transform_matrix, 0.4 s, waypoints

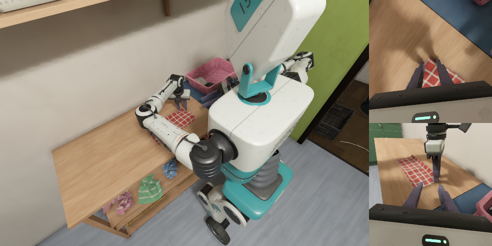R 425 -131 80, 56 70 -44, 78 -62 0, 49. L 538 -44 16, 13 -16 -98, -75 -66 0, 36. Base. Camera -118 419 773, 54 -38 -75, -66 -75 -9
right matrix: 0.273 0.781 0.562 0.425 0.343 -0.625 0.702 -0.131 0.899 0.001 -0.438 0.080; gripper: 0.049
left matrix: 0.644 -0.753 0.135 0.538 -0.735 -0.658 -0.162 -0.044 0.210 0.005 -0.978 0.016; gripper: 0.036
base: 0.000 0.000 0.000

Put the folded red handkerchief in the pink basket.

right matrix: 0.273 0.781 0.562 0.425 0.342 -0.624 0.702 -0.131 0.899 0.001 -0.438 0.080
left matrix: 0.644 -0.753 0.137 0.538 -0.735 -0.658 -0.163 -0.044 0.213 0.004 -0.977 0.014; gripper: 0.027
